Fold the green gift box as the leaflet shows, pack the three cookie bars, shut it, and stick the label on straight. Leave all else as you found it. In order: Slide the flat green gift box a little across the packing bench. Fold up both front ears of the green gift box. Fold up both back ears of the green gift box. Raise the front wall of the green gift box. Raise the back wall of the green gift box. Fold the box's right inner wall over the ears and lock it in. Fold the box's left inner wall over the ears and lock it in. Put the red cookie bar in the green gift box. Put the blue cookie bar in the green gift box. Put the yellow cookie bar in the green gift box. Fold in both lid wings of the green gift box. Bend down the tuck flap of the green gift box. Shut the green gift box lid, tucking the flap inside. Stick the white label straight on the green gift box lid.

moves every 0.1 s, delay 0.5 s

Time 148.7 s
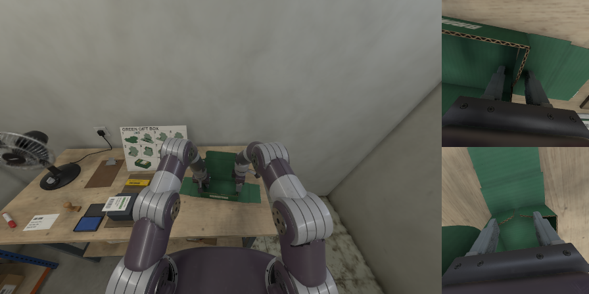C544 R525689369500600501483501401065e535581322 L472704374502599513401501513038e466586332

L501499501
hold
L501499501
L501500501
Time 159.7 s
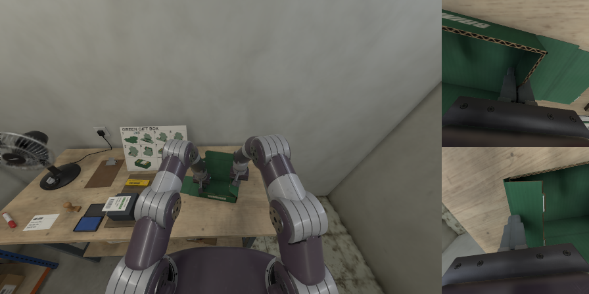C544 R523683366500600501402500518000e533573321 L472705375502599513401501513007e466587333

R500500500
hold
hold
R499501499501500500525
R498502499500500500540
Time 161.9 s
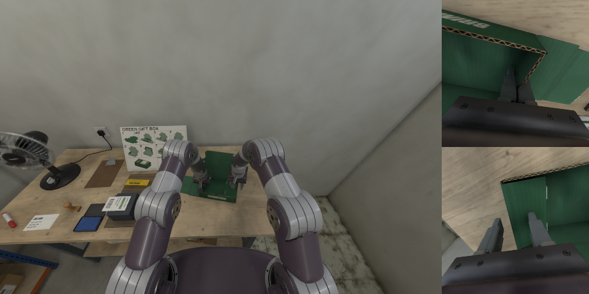C544 R521692367500600501402500519041e531580325 L473705375502599513401501513007e466587333

R505500498
R505499498499500499490
R504498499500500498491
R504497499500500498492
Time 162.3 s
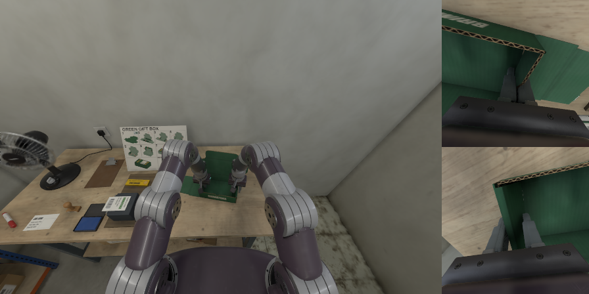C544 R522701366499600501402499519030e531586328 L473705375503599514401501513007e466587333

R502497499500500498493
R501498499500500499493
R501498499500500500493
R501498499500500500494
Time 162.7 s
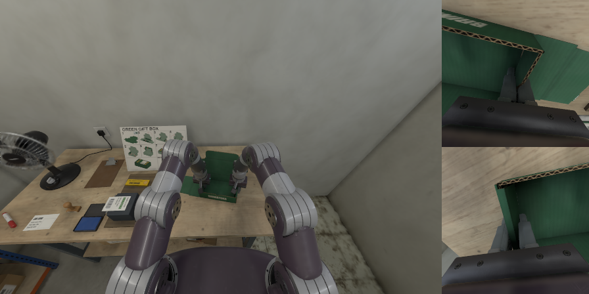C544 R523701366499600501402498518015e532586327 L473705375502599514401501513006e466587333

hold
hold
hold
hold
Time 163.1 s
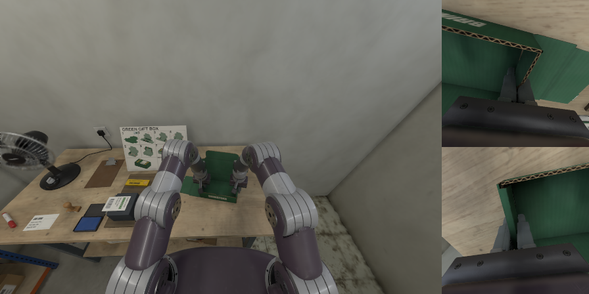C544 R523700366500600501402500518013e532585327 L473705375503599514401501513006e466587333

R500502499500500500506
R500505499
R500506499
R499509499
R499511500500500500506
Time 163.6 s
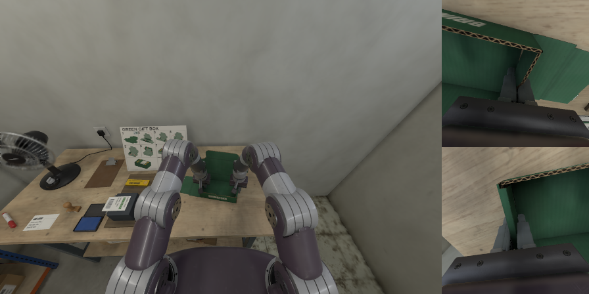C544 R523700366500600501402500519013e532585327 L473705375503599514401501513006e466587333

R499513499500500500506
hold
hold
hold
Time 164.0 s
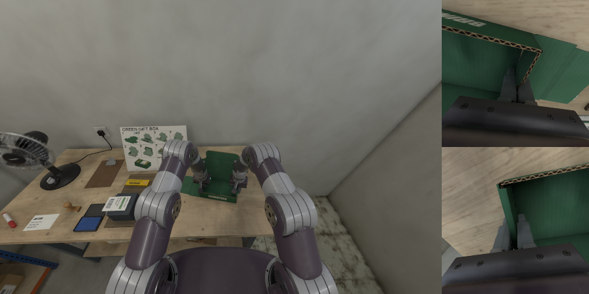C544 R523701366500600501402500519014e532586328 L473705375502599514401501513006e466587333

hold
R502504501499497500490 L501501494500497500500
R505503503499494500500 L502500488500493500500
R508502504500493500500 L503499485500492500500
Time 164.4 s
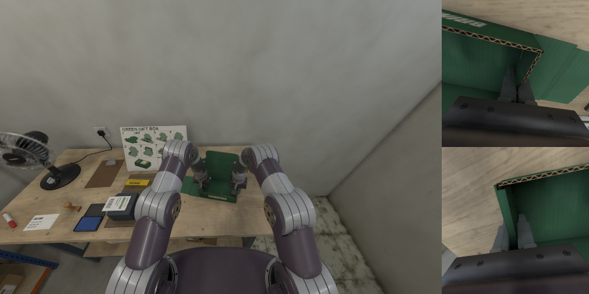C544 R523703366500600501402500519014e531588329 L472705375502599514401501513006e466587333

R508501503500493500500 L504498486500493500500
R508500504500494500500 L503497491499495500500
R508499504500495500500 L502497496
R505499502500497500500
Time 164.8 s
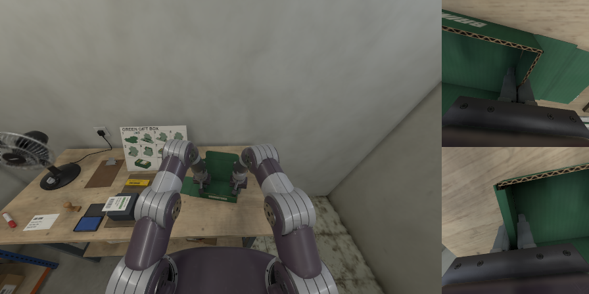C544 R524703367500600501401500512013e532588329 L473705372502599514400501507006e467586332

hold
hold
hold
L500499499
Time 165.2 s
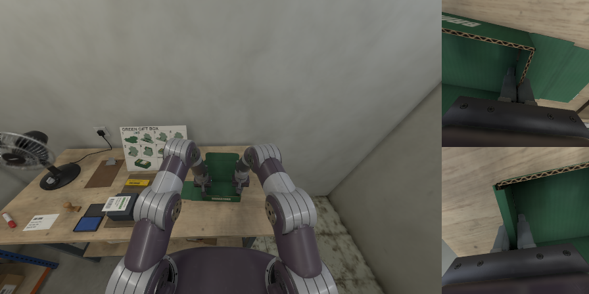C544 R527703368500600500400500503013e534589329 L474704369500599513400500501006e468584331

hold
L499499499
hold
hold
hold
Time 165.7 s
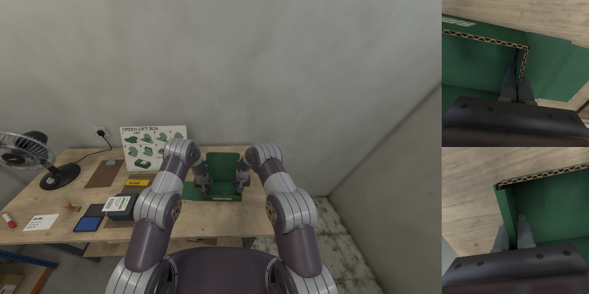C544 R527703368500600500400500502013e535589329 L474704369500599513400500501006e468584331

L500496499500500499517
L499492499500500498519
L499483497500500496500
L499474496499500494497
L495464496498501492500
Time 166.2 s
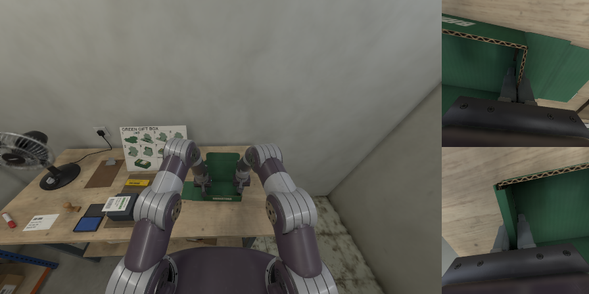C544 R527703368500600500400500502013e535589329 L474704369500599513400500501006e468584331

L488460495498501490487
R500499499500500502500 L472470495497501488500
R500499499500500504500 L457485496497500488491
R500499500500500505500 L450498498499500487500
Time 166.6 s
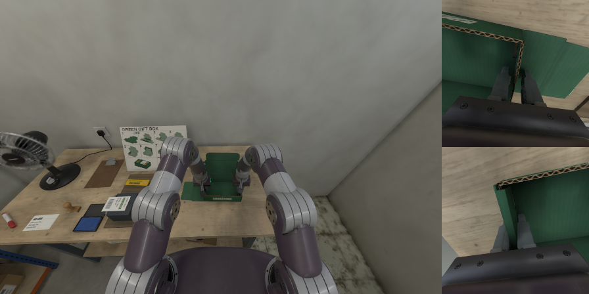C544 R527703368500600501400500502013e535589329 L473697369505599513400505501022e465578329

R500499500500500506500 L450504500501500485500
R500499499500500506500 L453512500502499482500
R501499499500500505500 L456518501504498480500
R501499499500500503500 L461524502504498480500
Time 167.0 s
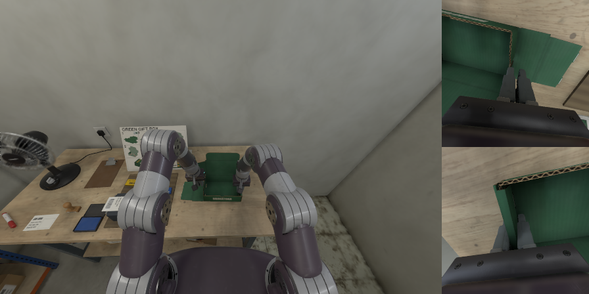C544 R527703369497600500400497502013e535589329 L462685367521597509402521501000e451570325

L469526502504498482500
R500499499500500501500 L488526500503499488500
L508523499501500494500
L522512498
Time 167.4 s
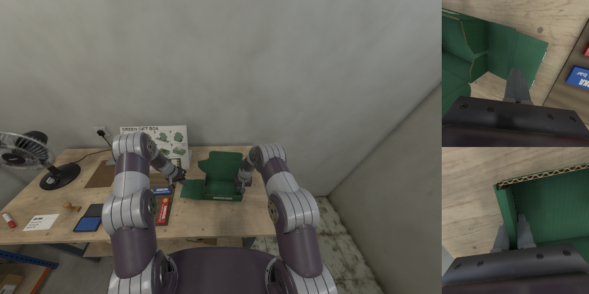C544 R528703369489599501401489502013e539589329 L442690368545588512411546500000e429580326

R502500498500500500500 L527498498
R501500498500500498500 L522484498500500501500
R500499498500500495500 L515476499499501501500
R499499499500500494500 L518472498498502500500
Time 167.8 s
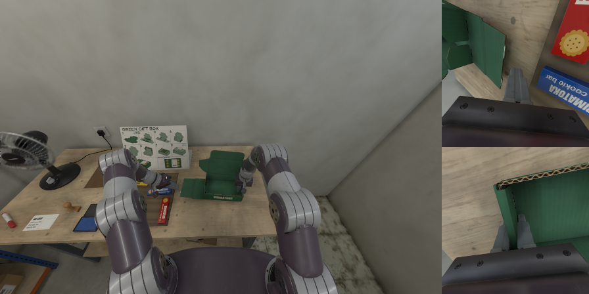C544 R528703369488599501401488502013e540589329 L437701368562577516422562501000e418597327

R499500500500500494500 L523471499498502500500
R500501500500500495500 L529474499498502502500
R500502499500500496500 L533479498497502505500
L533487498496502513500
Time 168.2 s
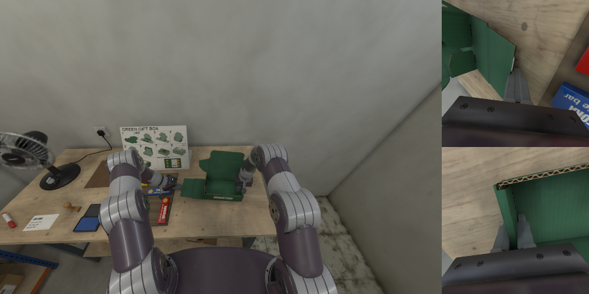C544 R528703368491600501400491502013e538589329 L443698368561578516421562501000e423591328

L530493498496503521500
L526497498496502525500
L522500499496502526500
L519501499495502525500
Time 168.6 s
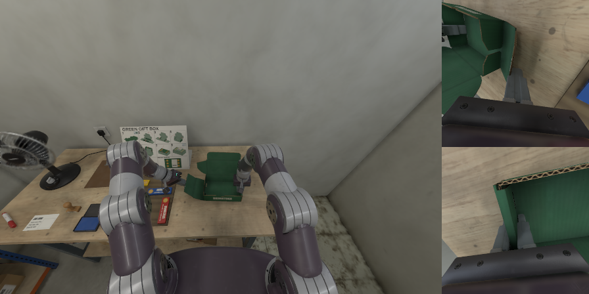C544 R528704369499600501400499502013e535589329 L454687368559580512420560501000e433580327

L517501500495501523500
L518501500497500518500
L519500500500500513500
L512499500500500507500
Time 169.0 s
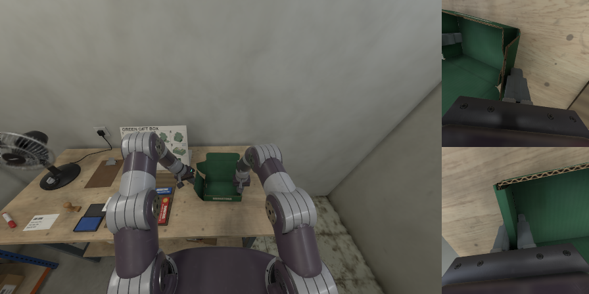C544 R527704369500600501400500502013e535589329 L466685368529596504404529501000e451572326

L505499500
hold
hold
hold
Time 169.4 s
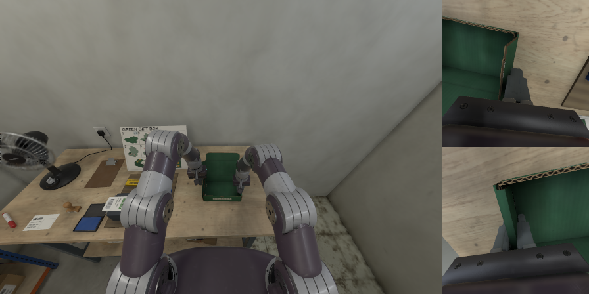C544 R527704369500600501400500502013e534589329 L472685368504600499400504501000e465572325

hold
hold
hold
L501500500
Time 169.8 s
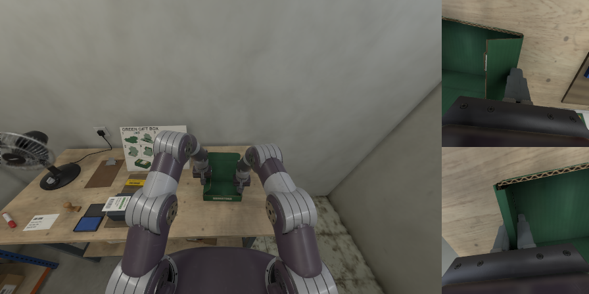C544 R528704369500600501400500502013e535589329 L474685368500600499400500501000e466572325

hold
L502500500501500499525
L503502500
L504503501500501499540
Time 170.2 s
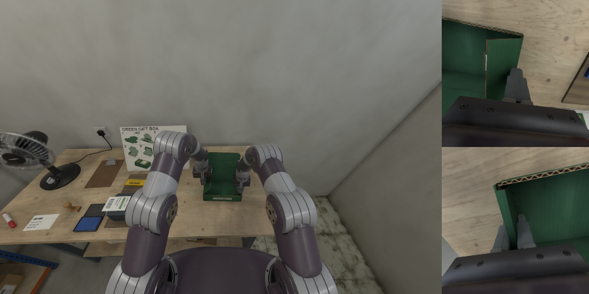C544 R528704369500600501400500502013e535589329 L474685368500600500400500501000e466572325

L503504501499501499526
L502505501500501500500
L502509500
L502512499500500500497
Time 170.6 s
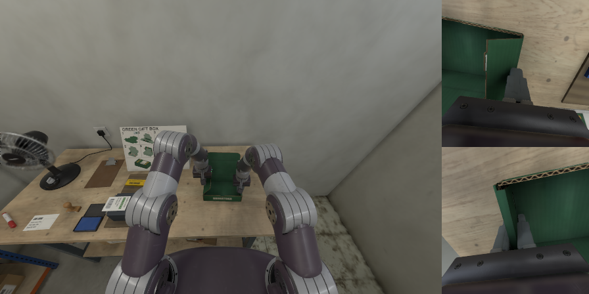C544 R528704369500600501400500503013e535589329 L475685368500600500400500501024e467572325

L501513499
L501511499
R500501499499499500500
hold
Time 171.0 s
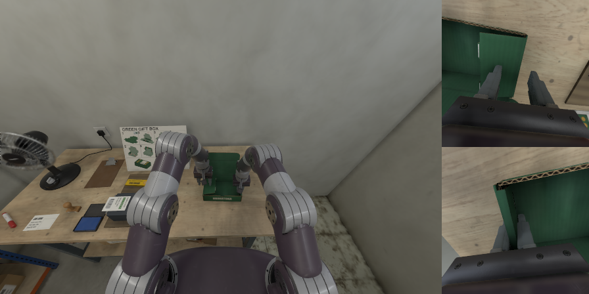C544 R527704369500600501400500503013e534589329 L476687369500600500400500503050e467575327

hold
hold
hold
L498512499500500500493
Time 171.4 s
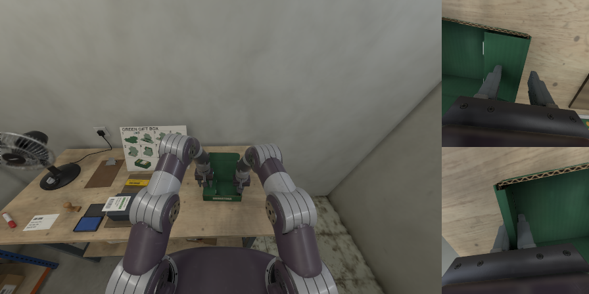C544 R527704369500600501400500503013e534589329 L477692369500600500400500503047e468578328

L498523499500500500489
L498529499
L498527499500500500491
L497516499
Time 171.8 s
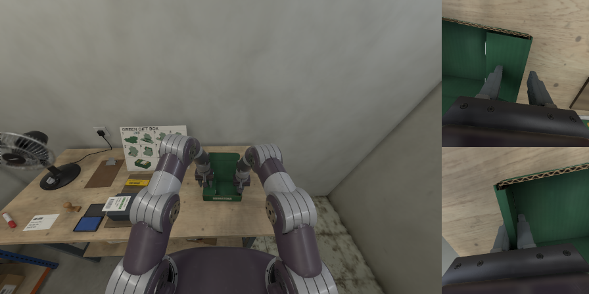C544 R527704369500600501400500502013e534589329 L477692369501600500400501503047e468578328

L497504498500501501485
L496500498
L495499499500500502490
L496498499500500502490
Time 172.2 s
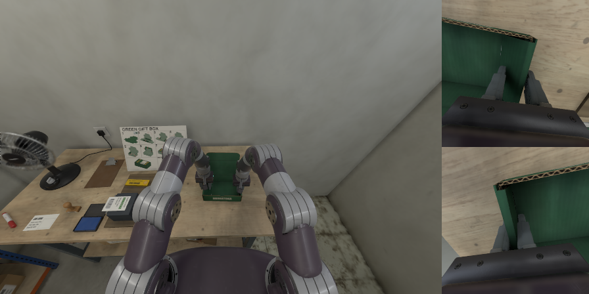C544 R527704369500600501400500502013e534589329 L476702369501600499400501502029e468585331

L496497499500500502491
L497498499501501502492
L498499499501501501493
L499499499500500501493
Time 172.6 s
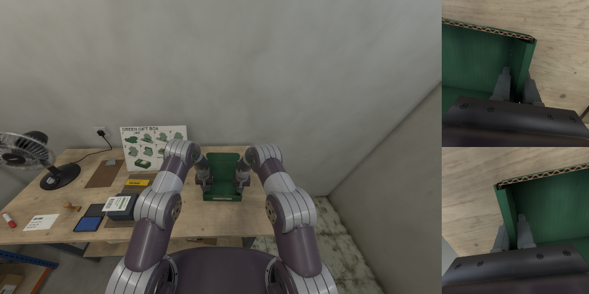C544 R528704369500600501400500502013e535589329 L476702369502600499400502503018e468586332

L500498499500500501493
L500498499500501500493
L500498499500501500494
hold
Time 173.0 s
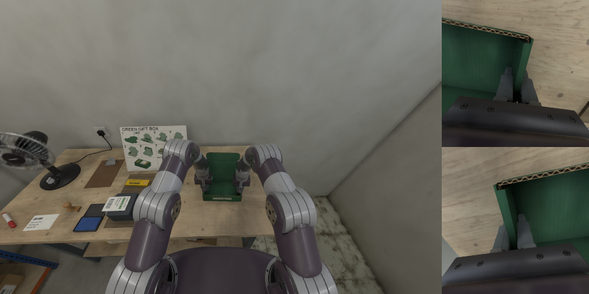C544 R527704369500600501400500502013e535589329 L475702368501600500400501503013e467585331

hold
hold
hold
L500502499500501499506
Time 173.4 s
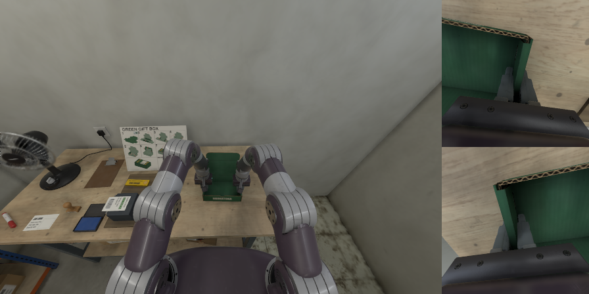C544 R527704369500600501400500502013e535589329 L475702368500600499400500502013e468585331

L501505499
L501507499
L501509499
R500501499 L501512499500500500506
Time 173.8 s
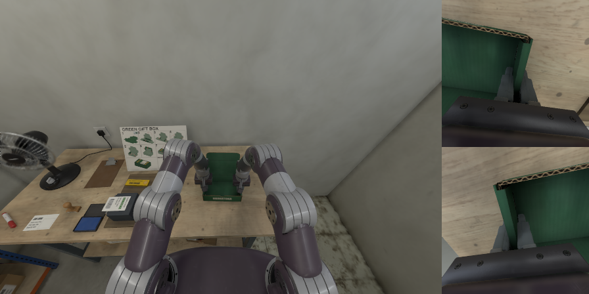C544 R527704369500600501400500502013e535589329 L475701368500600499400500502013e468585331

L501513499
L502510499500501500506
hold
L501505498
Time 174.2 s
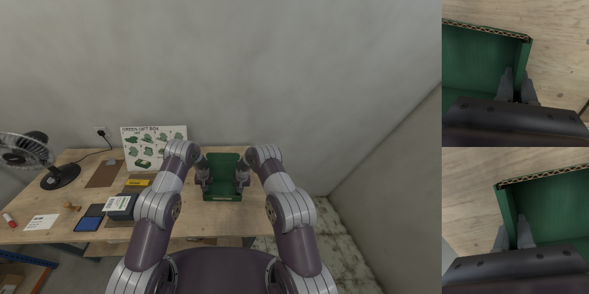C544 R528704369500600501400500502013e535589330 L475702369500600500400500503014e468586332

hold
L501504498499500499500
hold
hold
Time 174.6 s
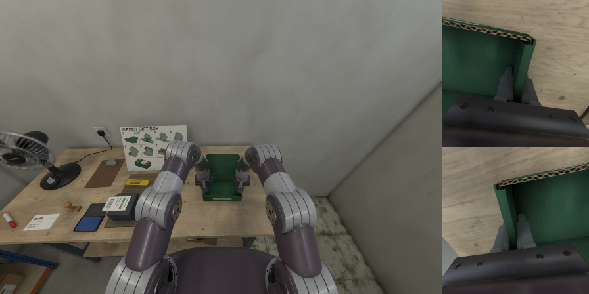C544 R528704369500600501400500502013e535589330 L475705369500600500400500503014e468588333

R500498499500500500513 L501502499500500500510
R500494499500500500515 L501499499500500500513
R500481500 L500494500
R500468499 L499485500
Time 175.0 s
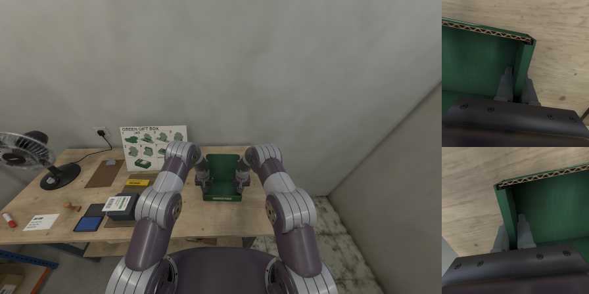C544 R528704369500600501400500502013e535589330 L475705369501600500400501503014e468588333

R500458498 L499471498
R503455497500497500496 L498460497500500500507
R513464495502483499500 L491456497
R524476492504468499489 L482459496499499500508
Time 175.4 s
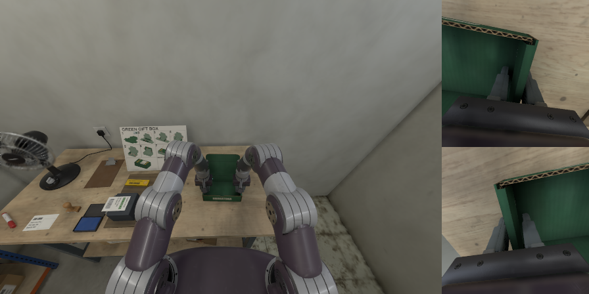C544 R527700368500600501400500502028e535586327 L475704368500600500400500503027e468587331

R531482491505460498500 L469469493
R533484491505458498493 L458477490500498500508
R531488493505457498500 L453483486500498500500
R527492497506457498497 L453486482499498501503
